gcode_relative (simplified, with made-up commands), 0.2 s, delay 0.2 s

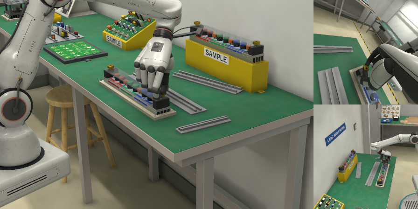R 481 -208 58, -8 -1 -100, -90 -44 7, 7, tips 24 46 154, 26 85 157, 9 64 89, -15 61 79, -31 60 72. Base. Camera -588 -1281 688, 64 66 -39, 71 -71 -3

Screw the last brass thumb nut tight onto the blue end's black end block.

G91 G1 X0.3 Y0.5 Z0.0 A-0.2 B-0.1 C-12.7 S0.0
